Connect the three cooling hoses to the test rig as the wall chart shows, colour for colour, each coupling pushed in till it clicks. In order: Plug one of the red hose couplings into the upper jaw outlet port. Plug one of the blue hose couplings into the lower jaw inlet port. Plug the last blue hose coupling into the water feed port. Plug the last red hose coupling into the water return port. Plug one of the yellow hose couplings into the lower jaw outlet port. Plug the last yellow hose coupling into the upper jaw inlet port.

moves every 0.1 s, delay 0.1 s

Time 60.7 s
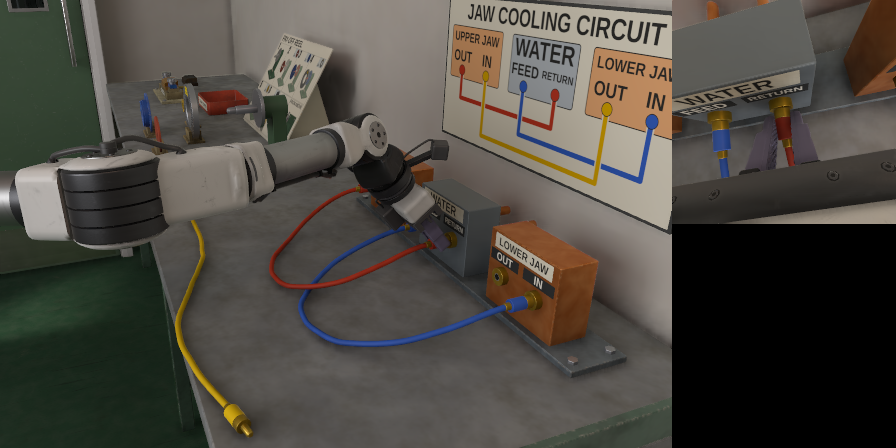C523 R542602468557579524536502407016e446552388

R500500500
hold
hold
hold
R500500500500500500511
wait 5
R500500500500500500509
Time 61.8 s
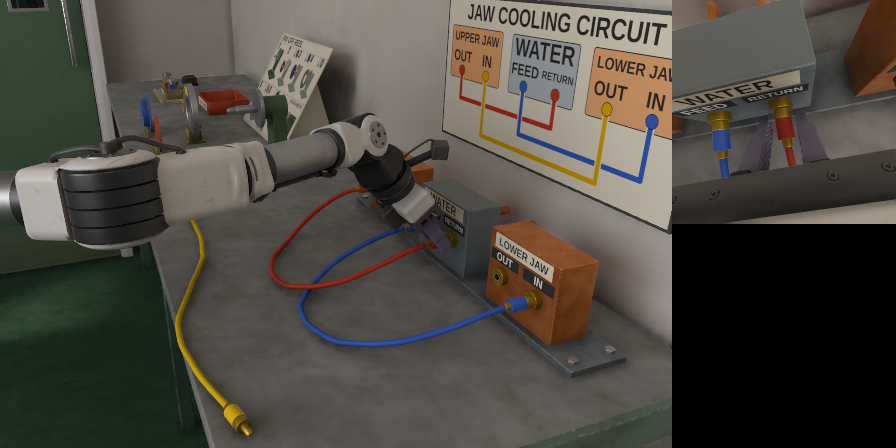C523 R542602468557579524536502407027e446552388

R495495498
R488487494500501500500
R479481486500504500500
R470479476499509501500
R466484468500513501500
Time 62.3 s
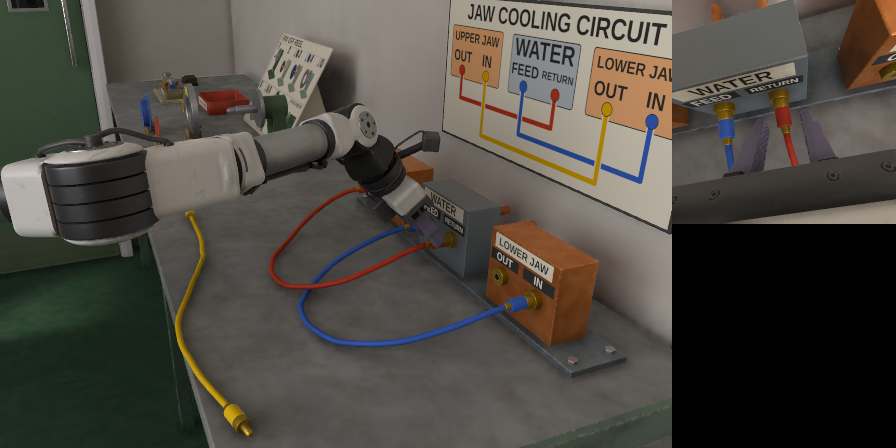C523 R537597465558579522534502406036e443548384

R467492463500517500500
R468498461500519501500
R469501460500520501500
R469501460500520501500
R469502460499520501500
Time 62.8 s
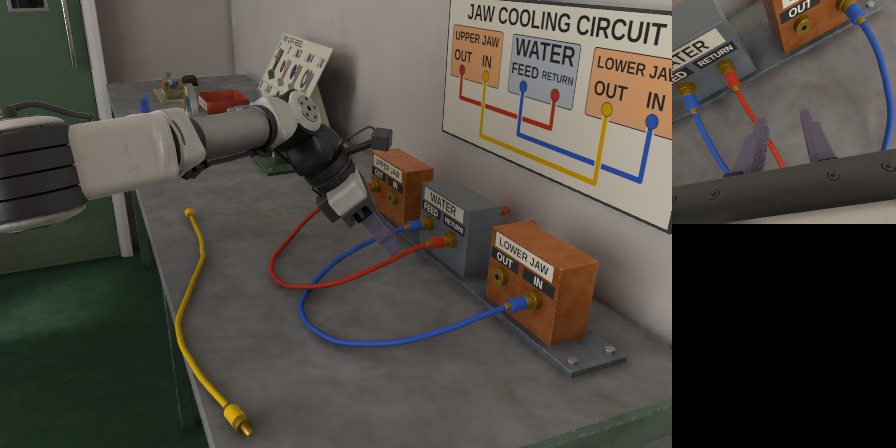C523 R519593446561579504504502400036e432538369

R468502460499520501500
R468502459500520500500
R468502459500520500500
R469502460500520501500e482506480
R469502460500520501500e482509480
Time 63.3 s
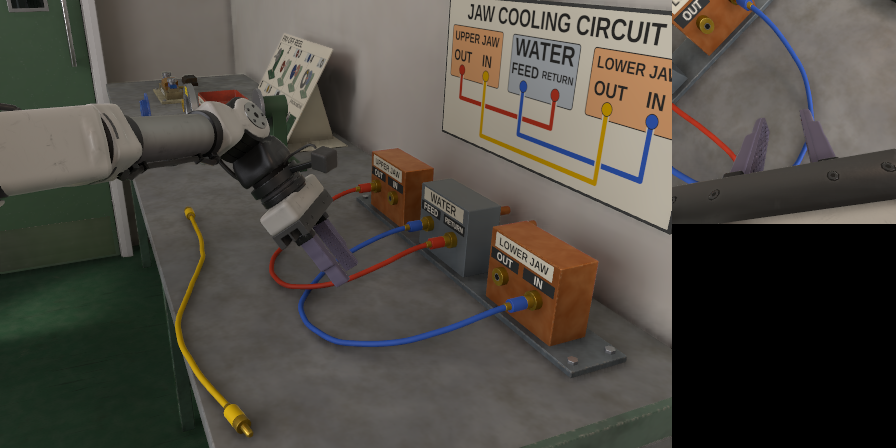C523 R502594424558579482468502405036e421533359

R468502459500520501500e480503482
R468502459499520501500
R468503460499520501500
R469507461500520500500
R469511462500519500500
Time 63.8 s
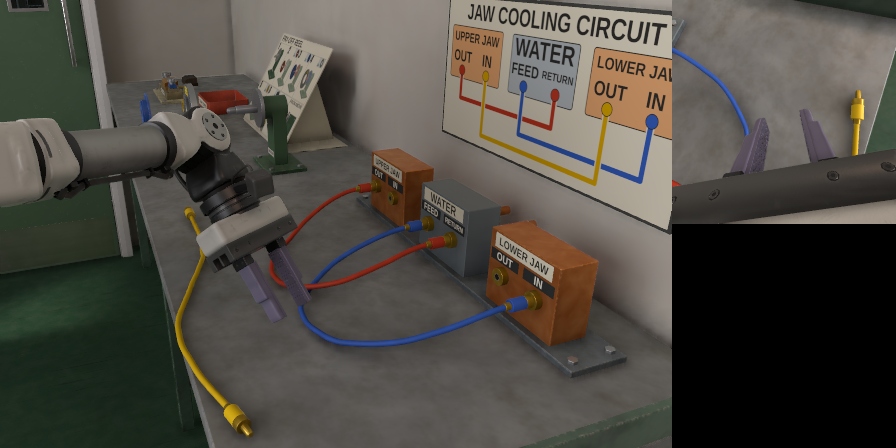C523 R485595403547580462436501423036e410534349

R472516466500516501500
R476520471500513501500
R483520479500508500500
R489516486500504500500
R494509493
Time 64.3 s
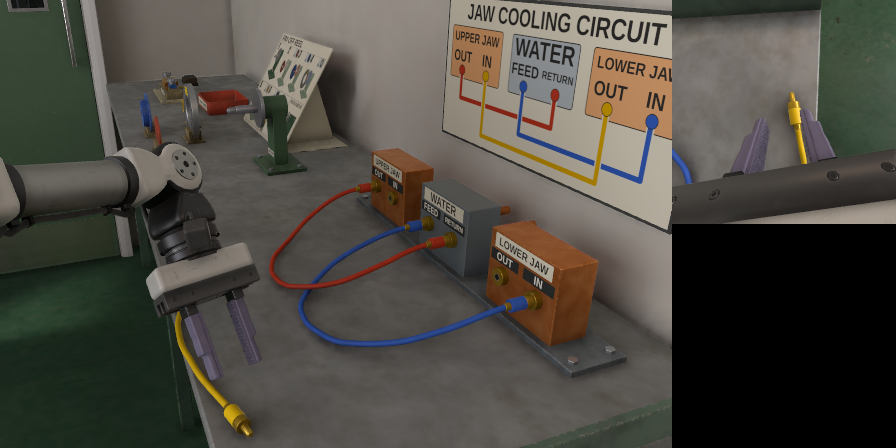C523 R471603386536580451419501442036e399537342

R498504497
hold
hold
R501500500
R504505496
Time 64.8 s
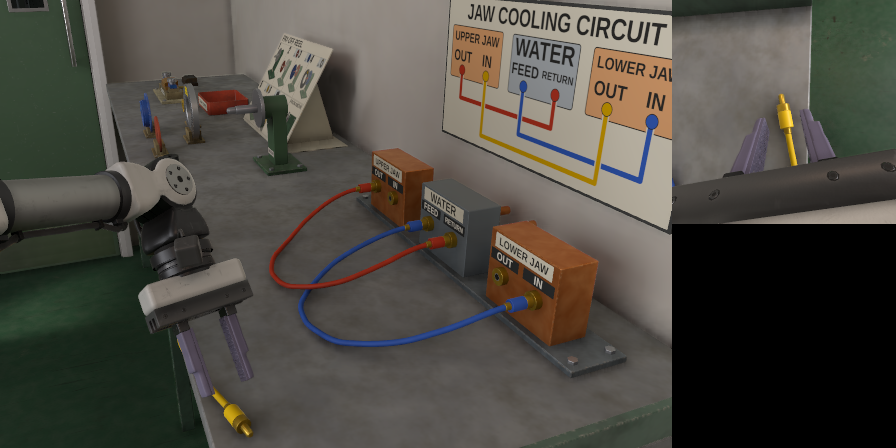C523 R470606384535580451418501443036e398539341

R506511492
R506517493500501500500
R504520496
R502518498
R500512499
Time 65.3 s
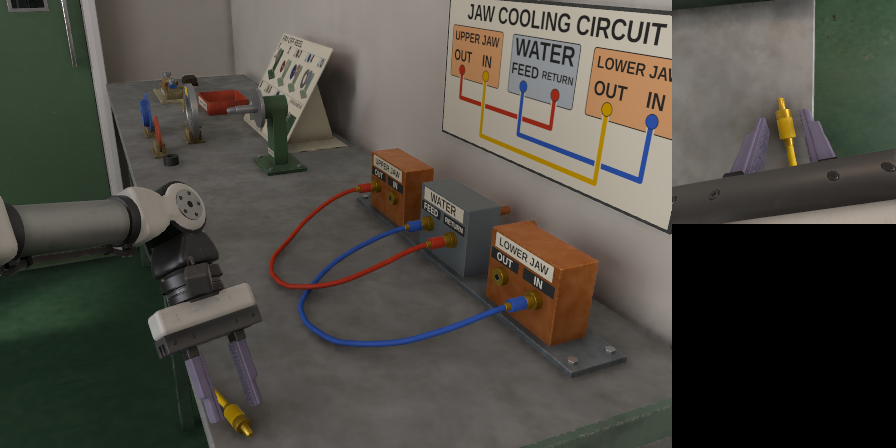C523 R472613382534580451417501444036e399542341

R500506500
R500502501
hold
R500502501500500500464
hold
hold
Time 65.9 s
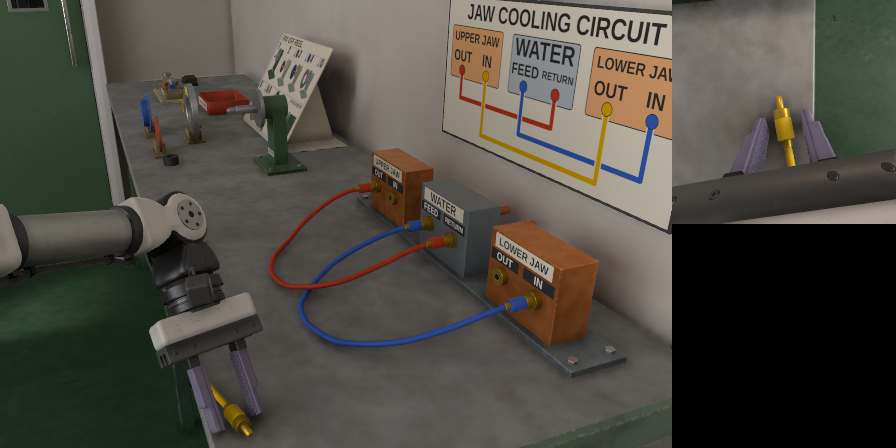C523 R472615381534580450417501444036e400544341

hold
hold
hold
hold
hold
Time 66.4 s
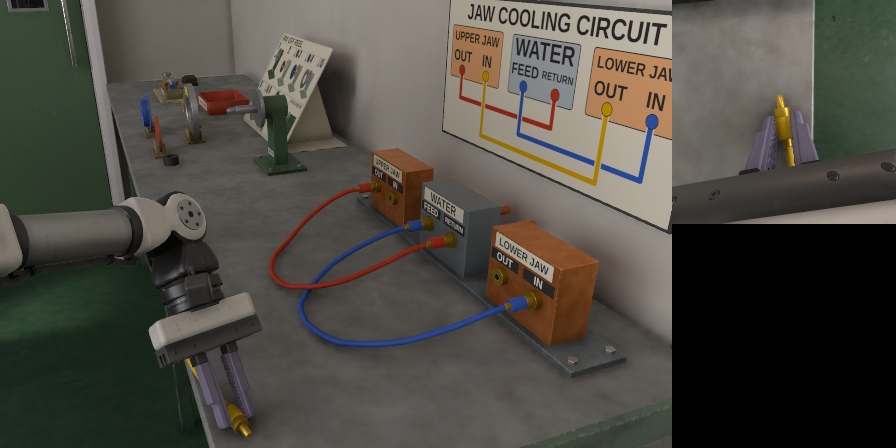C523 R472615381534579450417500444016e400544341

R504493502
R507483505501498500500
R512471509500493500500
R518465513500488500500
R524468517500484500500
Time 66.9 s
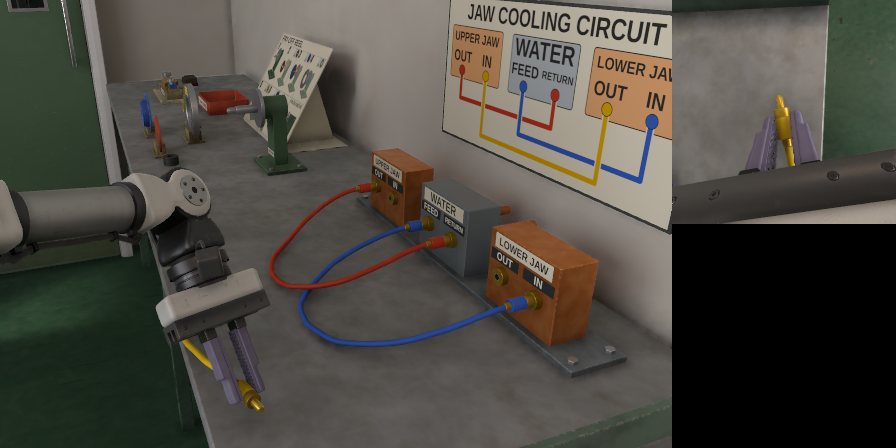C523 R476606384538580453421501438016e400540342

R529475521500482500500
R533483524500481500500
R535490525500480500500
R535495526500480499500
R535498526501481499500
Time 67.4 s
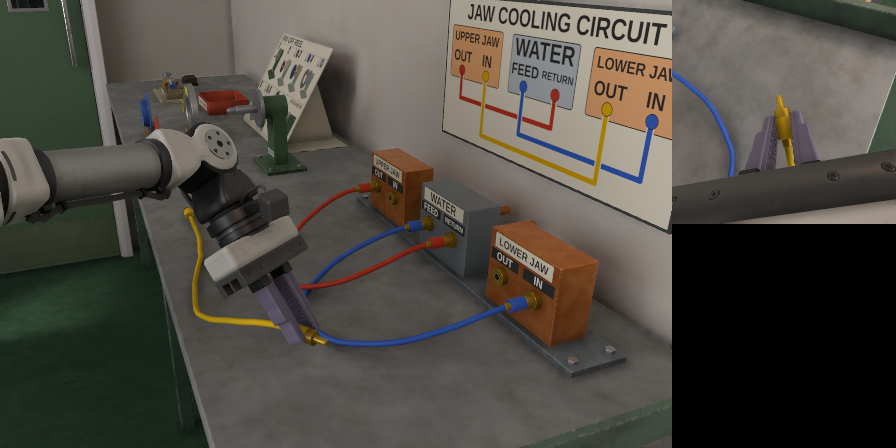C523 R493596396551580468447500415016e405537345

R535500526501481500500
R536500526500481500500
R536500527500481499500
R535500527500481499500
R535499526500481500500
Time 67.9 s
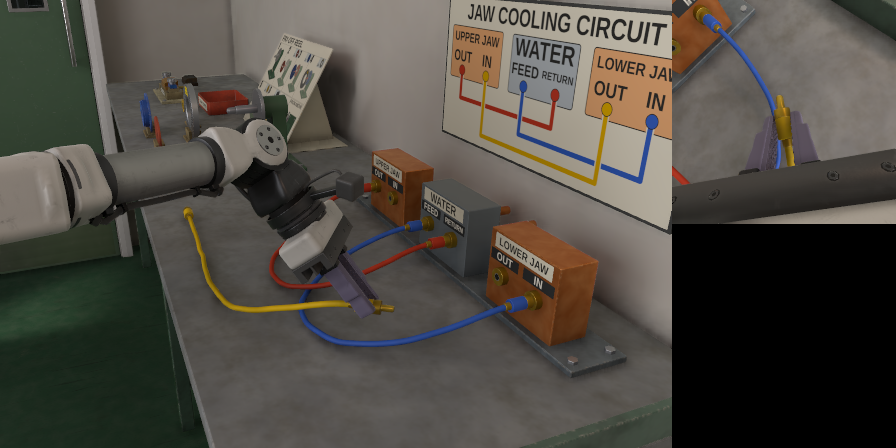C523 R512596410559580488479501402016e415541350

R535499526500481500500
R535500527501481499500
R535501526501481499500
R535502525500481500500
R535504525500482500500
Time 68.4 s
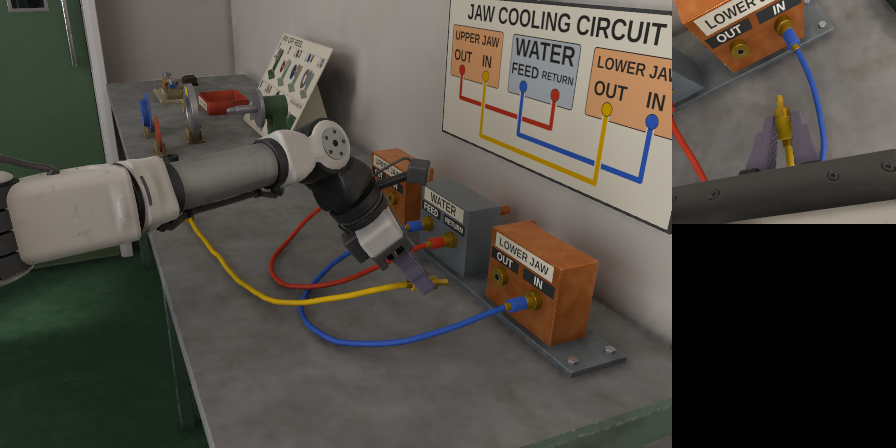C523 R531596424560580510515501401016e426547359

R533508522500485500500
R529512518500489499500
R521513512500494499500
R514511506
R507506502
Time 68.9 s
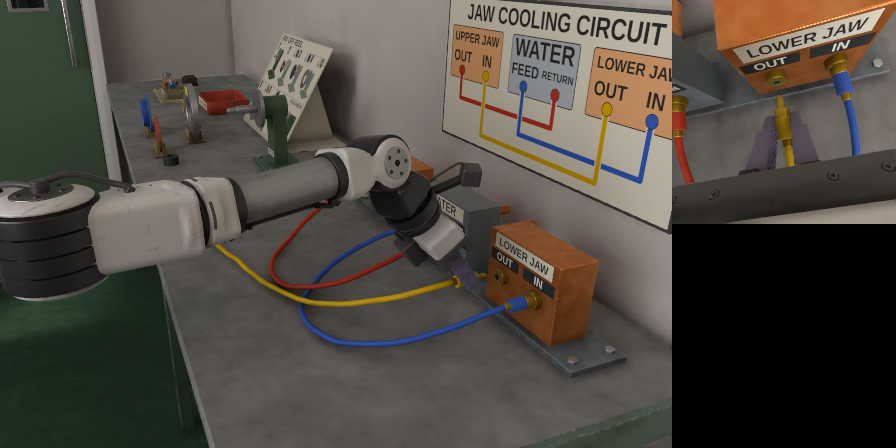C523 R546600434557579522535501406016e437555370

hold
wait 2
R503500502500499500500
R506501503501498500500
R507501504
R508500503
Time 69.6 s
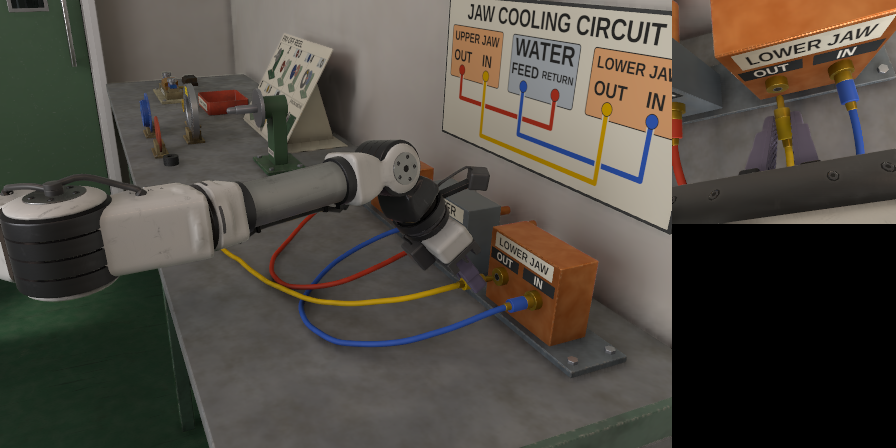C523 R549601435557579523536501407016e439556373

R509500503
R510500504
R510500504500500499500
R513500505501500497500
R512500505501500496500
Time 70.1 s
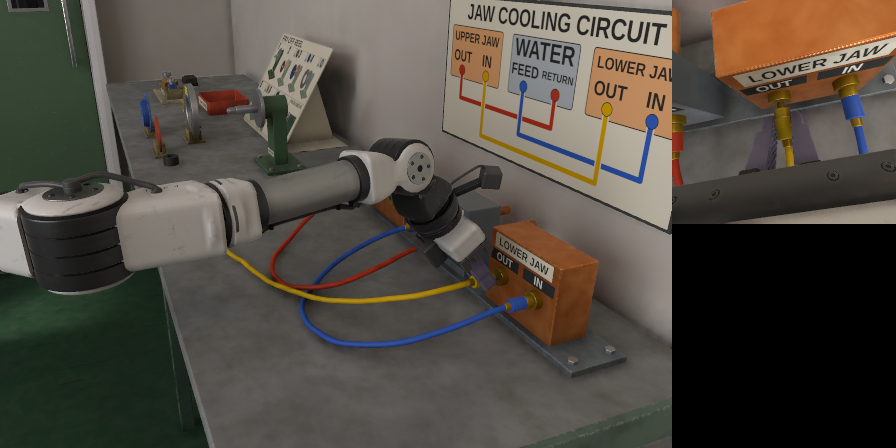C523 R553601436556580523536502407016e441557377

R515500505
R515500505
R512500504501501496500
R507500502501500497500
R502500501500500498500
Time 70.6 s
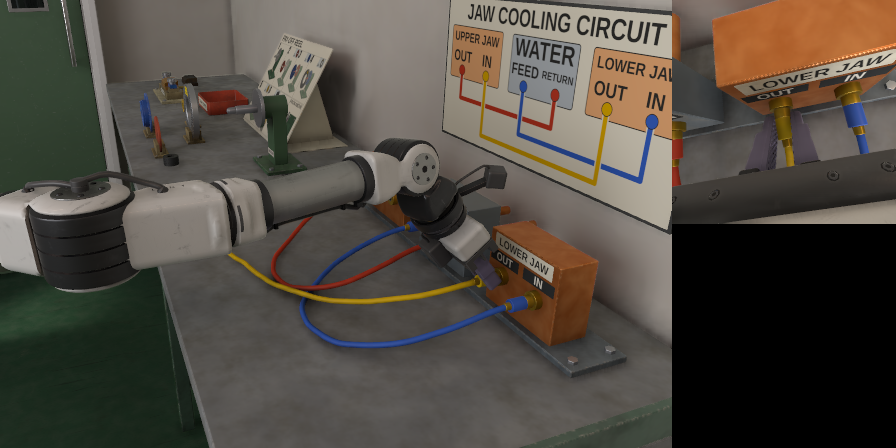C523 R554602437557579523536502407016e442558379

R500500500500500499500
R498500499500500500500
hold
hold
R500499500
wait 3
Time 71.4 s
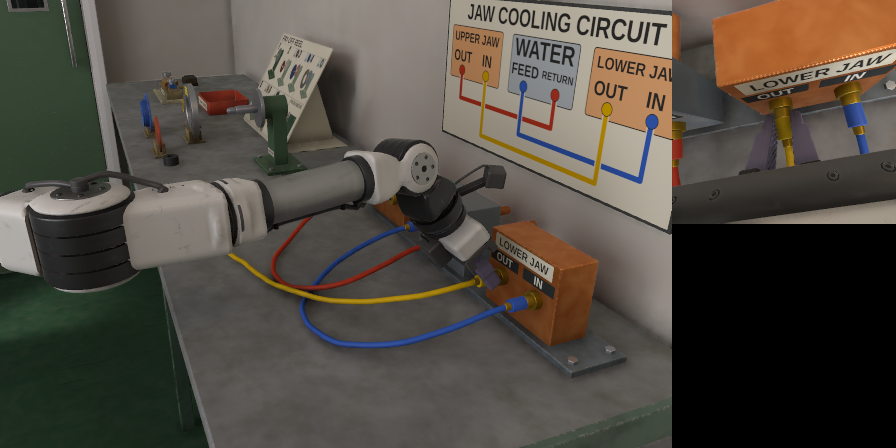C523 R554602437557579523536501407016e442557378

R499500499500500500511
hold
hold
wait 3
R500499500500500500509
R494494498
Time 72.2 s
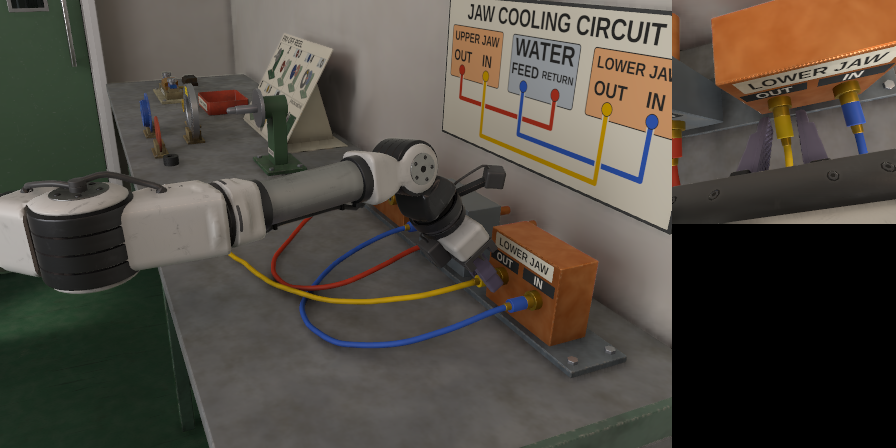C523 R554601436557579523536501407027e442557378

R486486496
R474480501500497500500
R463479511500492500500
R458485520500487500500
R458493526500483501500
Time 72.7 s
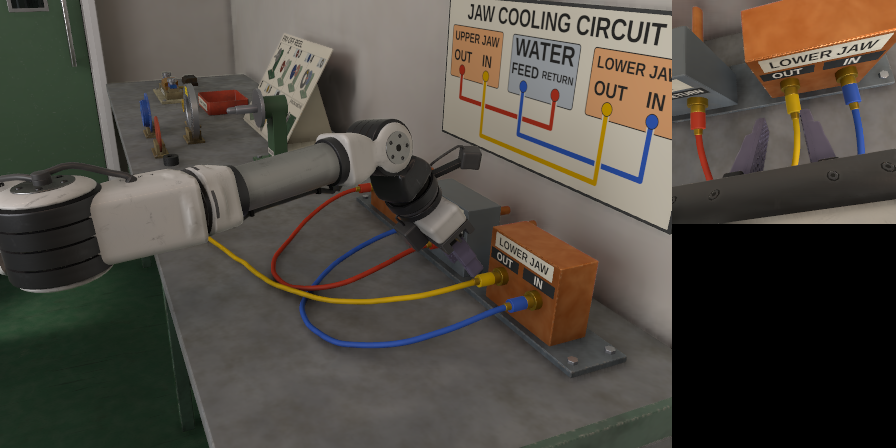C523 R543594438556579526541501409036e436552370

R460498529500481501500
R461500530500481501500
R462501530500481500500
R462501530501480500500
R462501530501480501500
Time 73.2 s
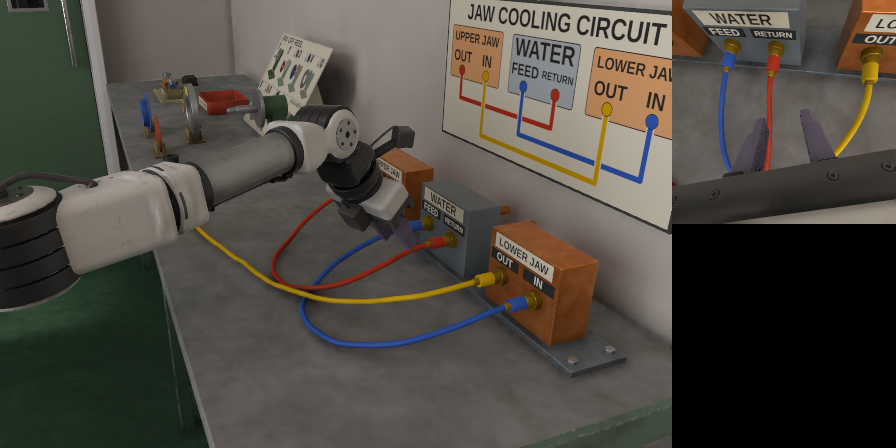C523 R522592452544579542568501427036e432554364

R461501530500481501500
R461501530500481500500
R462501530500480500500
R462501529500481501500
R462501529500481501500
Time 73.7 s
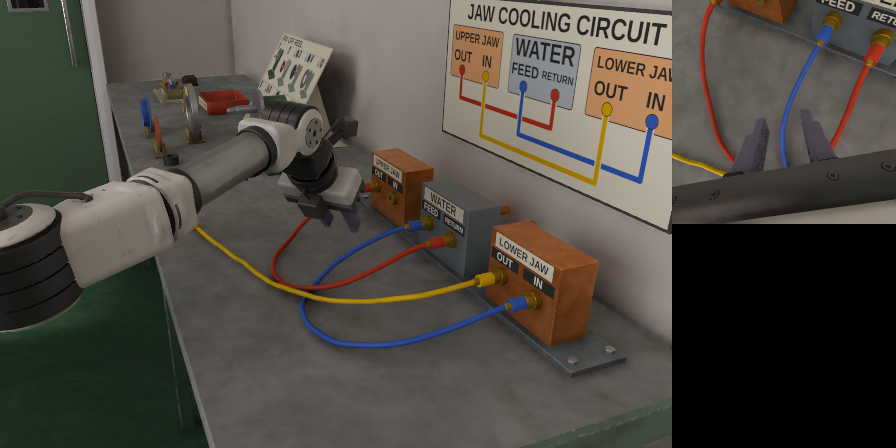C523 R501593469526579555590501456036e432558364

R462501529500481500500
R461501529500481500500
R461501529500481500500
R462501529500481500500
R462501529500481501500
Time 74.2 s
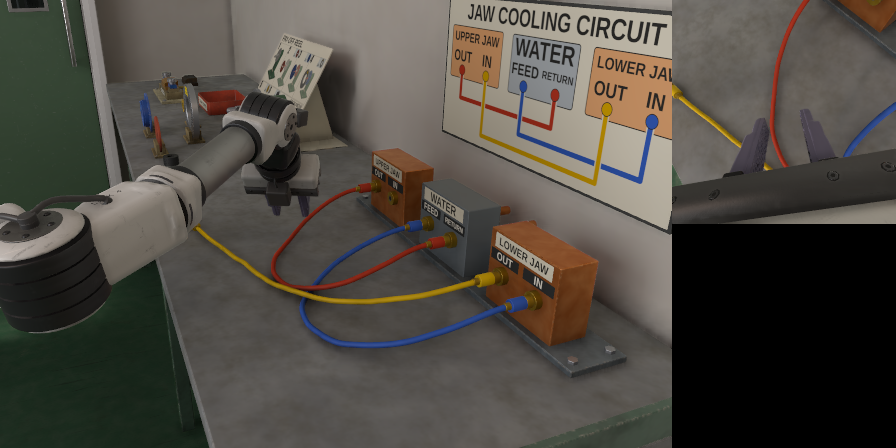C523 R480593484506579561599501490036e436561369

R462501529500481501500
R461501528500480500500
R461501528500481500500
R462502528500481500500
R462503529500481500500
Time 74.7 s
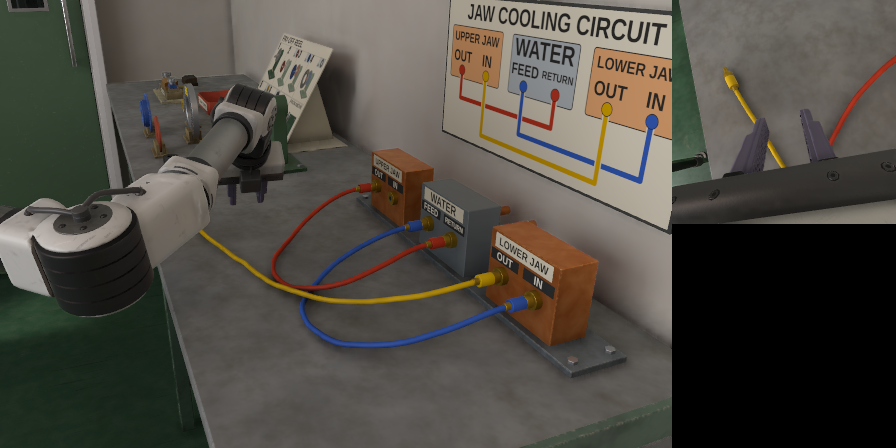C523 R459594500484579559597501526036e443563380

R462507529500481501500
R462511528500482500500
R466516524500486500500
R472520520500491500500
R481519514501495500500
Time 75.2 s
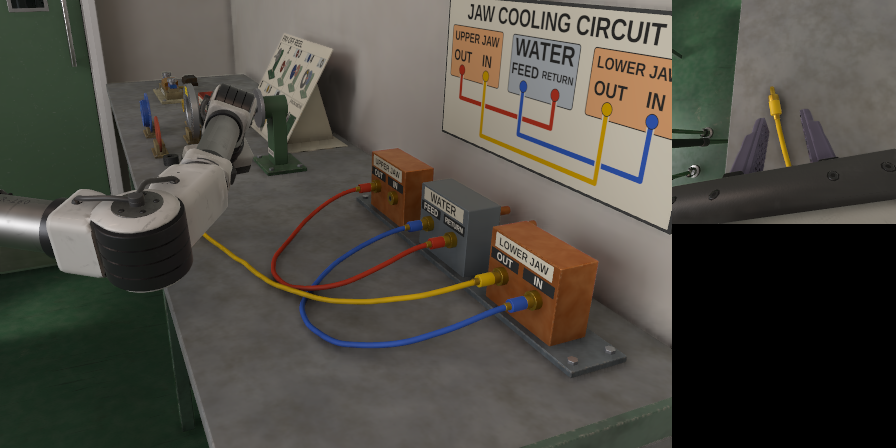C523 R440599515466580550583501555036e449567397

R488514509
R494508504
hold
hold
hold
